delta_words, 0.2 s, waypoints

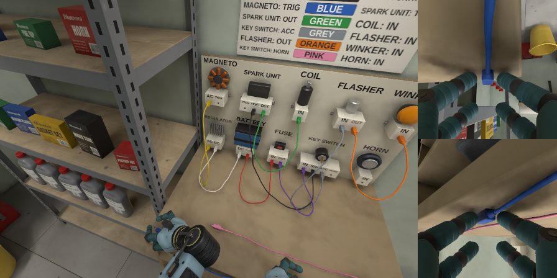R 231 613 148, 71 61 34, -43 0 90, 19, tips 18 -17 131, 19 18 132, -19 18 131, -19 -18 131. L -157 613 286, -63 62 47, -60 0 -80, 20, tips 19 17 131, 19 -18 132, -19 -18 131, -19 17 131. Base. Head 0 41. Camera 1461, 0 66 76, 100 0 0

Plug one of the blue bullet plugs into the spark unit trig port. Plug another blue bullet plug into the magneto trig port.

R up 1 tipaway 0 close 19t500506500i500494500m500492500r500507500 L right 1 tipaway 0 close 17t500491500i500509499m500508500r500493500 B500500500 E500500
